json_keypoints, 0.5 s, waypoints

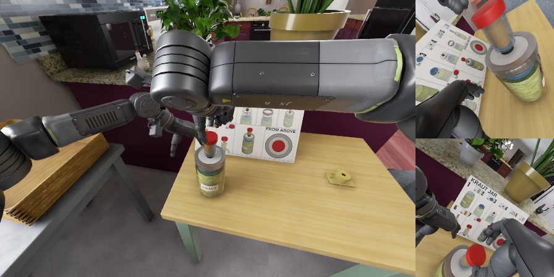R 525 59 265, 11 0 -99, 96 -27 11, 47, tips 15 15 124, 23 78 125, 6 78 125, -10 40 66, -22 39 59. L 606 149 107, -2 0 -100, -44 90 1, 96, tips 15 12 123, 21 -106 124, 4 -106 125, -13 -106 122, -28 -105 102. Base. Camera 209 13 513, 75 12 -65, 13 -99 -3
{"right": {"points": [511.4, 58.5, 384.3, 492.8, 67.8, 261.4, 557.4, 49.9, 268.8], "thumb": [15.2, 15.5, 124.3], "index": [23.4, 77.7, 125.3], "middle": [6.2, 78.1, 125.1], "ring": [-9.6, 40.0, 65.7], "little": [-21.6, 38.8, 59.2]}, "left": {"points": [607.9, 148.6, 226.8, 580.5, 200.8, 107.3, 631.6, 96.7, 106.3], "thumb": [15.3, 12.2, 122.7], "index": [20.8, -105.9, 124.1], "middle": [4.0, -106.3, 125.3], "ring": [-12.7, -106.4, 122.0], "little": [-28.2, -104.5, 102.1]}, "base": [0.0, 0.0, 0.000]}

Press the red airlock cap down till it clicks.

{"right": {"points": [484.8, 59.5, 388.9, 490.9, 68.4, 264.8, 552.8, 50.4, 284.9], "thumb": [15.1, 15.8, 124.3], "index": [23.3, 77.5, 125.2], "middle": [6.2, 78.0, 125.0], "ring": [-9.7, 40.0, 65.1], "little": [-21.0, 38.8, 58.4]}, "left": {"points": [608.0, 148.4, 226.6, 580.6, 200.7, 107.1, 631.7, 96.5, 106.1], "thumb": [15.4, 12.2, 122.7], "index": [20.9, -105.8, 124.2], "middle": [4.1, -105.9, 125.2], "ring": [-12.6, -106.6, 122.0], "little": [-28.1, -104.8, 102.2]}}
